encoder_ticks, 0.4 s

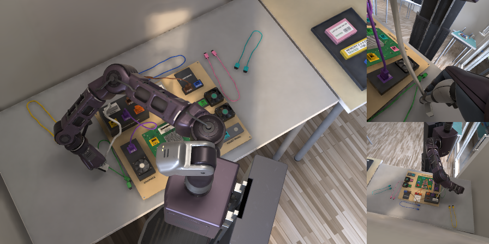R joints 88 22 -125 80 130 -74 -105, 402 -95 89, -7 -22 -97, -88 47 -4, 0, tips 12 34 106, 13 48 107, 5 38 53, -8 36 47, -18 35 42. Torso joints 728. Base. Camera 23 308 1583, 10 -39 -92, -95 -32 3
3051,2297,629,2961,3523,1206,849,0,12,34,106,13,48,107,5,38,53,-8,36,47,-18,35,42,728,0,0,2048

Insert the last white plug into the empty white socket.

2981,2148,621,2835,3487,1189,777,0,15,59,96,18,23,96,5,38,52,-8,35,47,-18,34,43,729,0,0,2048
